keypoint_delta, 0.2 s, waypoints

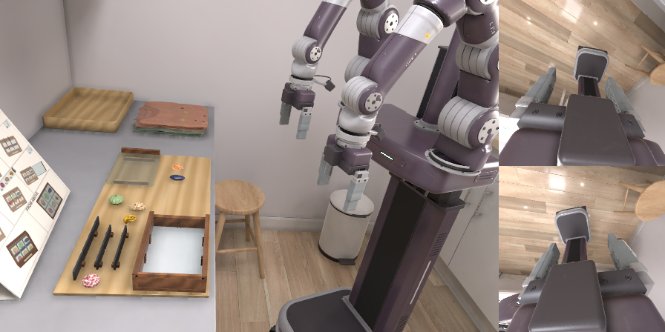R 177 412 1028, 0 100 0, -39 0 92, 94. L 246 426 709, 0 100 0, -39 0 92, 94. Base. Camera 1488, 6 47 88, 99 -12 0

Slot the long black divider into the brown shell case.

R499501501500499499500499499 L499500501500500499500500499 B523487476
